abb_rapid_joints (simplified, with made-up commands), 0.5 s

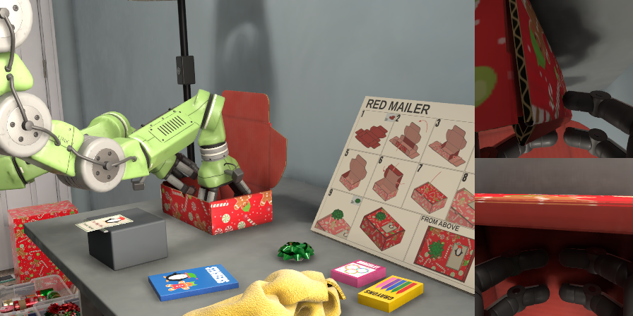R joints -19 8 39 61 39 -119 -125, 570 -34 763, 18 4 -98, -98 -7 -18, 8, tips 18 -12 131, 18 12 130, -18 12 131, -18 -12 130. L joints -13 -25 37 96 6 -64 -75, 577 119 822, 82 -4 -57, 19 96 21, 17, tips 19 14 129, 18 -18 131, -18 -4 128, -18 17 129. Torso joints 626. Base. Camera -95 -1250 1169, 49 85 -19, 86 -50 -5
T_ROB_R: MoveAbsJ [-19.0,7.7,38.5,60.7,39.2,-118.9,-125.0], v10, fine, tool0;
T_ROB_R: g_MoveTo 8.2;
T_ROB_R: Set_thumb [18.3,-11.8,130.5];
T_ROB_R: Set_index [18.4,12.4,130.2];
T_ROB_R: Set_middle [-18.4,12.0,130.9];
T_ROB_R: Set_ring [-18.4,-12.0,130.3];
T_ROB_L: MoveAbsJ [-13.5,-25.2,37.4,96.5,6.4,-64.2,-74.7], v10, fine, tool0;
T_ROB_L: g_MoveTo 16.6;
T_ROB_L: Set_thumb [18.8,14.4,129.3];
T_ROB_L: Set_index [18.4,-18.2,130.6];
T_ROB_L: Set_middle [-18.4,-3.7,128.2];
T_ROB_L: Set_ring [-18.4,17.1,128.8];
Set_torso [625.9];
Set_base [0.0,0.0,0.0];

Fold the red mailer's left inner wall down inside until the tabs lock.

T_ROB_R: MoveAbsJ [-18.6,7.4,37.2,60.7,38.7,-116.6,-126.2], v20, fine, tool0;
T_ROB_R: g_MoveTo 28.6;
T_ROB_R: Set_index [18.4,32.4,141.2];
T_ROB_R: Set_middle [-18.4,12.4,130.6];
T_ROB_R: Set_ring [-18.4,-11.4,130.4];
T_ROB_L: MoveAbsJ [-13.1,-24.7,35.6,95.1,5.4,-60.5,-76.1], v30, fine, tool0;
T_ROB_L: g_MoveTo 0.4;
T_ROB_L: Set_thumb [18.8,7.0,126.0];
T_ROB_L: Set_index [18.4,-5.0,124.9];
T_ROB_L: Set_middle [-18.4,5.2,123.9];
T_ROB_L: Set_ring [-18.4,7.0,124.7];
Set_torso [624.9];
